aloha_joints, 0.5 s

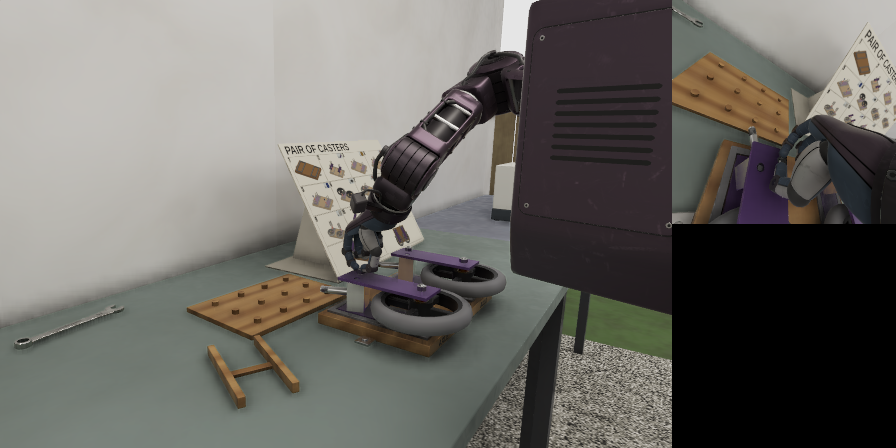R joints 103 27 -122 129 47 -80 123, 436 -56 76, 0 1 -100, 98 -18 -1, 3, tips 14 27 89, 17 48 92, 6 38 53, -9 35 47, -18 34 43. Torso joints 640. Base. Camera -88 435 307, 75 -63 -21, -64 -77 1
[1.795, 0.471, -2.137, 2.254, 0.826, -1.389, 2.152, 0.04, 0.014, 0.027, 0.089, 0.017, 0.048, 0.092, 0.006, 0.038, 0.053, -0.009, 0.035, 0.047, -0.018, 0.034, 0.043, 0.640, 0.000, 0.000, 0.000]

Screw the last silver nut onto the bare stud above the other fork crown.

[1.825, 0.419, -2.174, 2.247, 0.866, -1.413, 2.257, 0.00, 0.015, 0.030, 0.088, 0.017, 0.041, 0.089, 0.006, 0.038, 0.053, -0.009, 0.035, 0.048, -0.018, 0.034, 0.043, 0.641, 0.000, 0.000, 0.000]
